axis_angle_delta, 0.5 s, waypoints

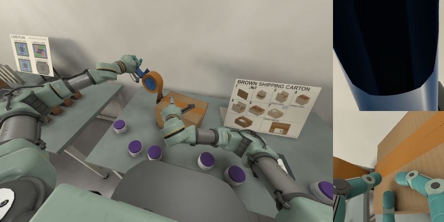R 516 103 200, 90 24 -36, -35 -10 -93, 24, tips 0 -20 147, 18 10 147, -17 10 146. L 711 328 341, 96 -25 -10, -1 34 -94, 27, tips 0 0 136, -34 21 68, 21 12 88. Base. Head 14 45. Camera 101 23 591, 68 17 -71, 25 -97 0

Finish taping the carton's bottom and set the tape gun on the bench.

right position: 0.1 0.0 -1.6; rotation: 0.28 0.92 -0.27 0.9; gripper: 3.7; thumb: 0.0 0.0 0.0; index: -0.5 2.8 -0.1; middle: 0.5 0.9 0.0
left position: 0.3 0.5 -3.3; rotation: -0.80 0.57 0.21 1.8; gripper: 1.2; thumb: 0.0 0.0 0.0; index: 5.3 -3.1 -5.6; middle: -3.9 -2.8 -6.0
base: 0.0 0.0 0.0
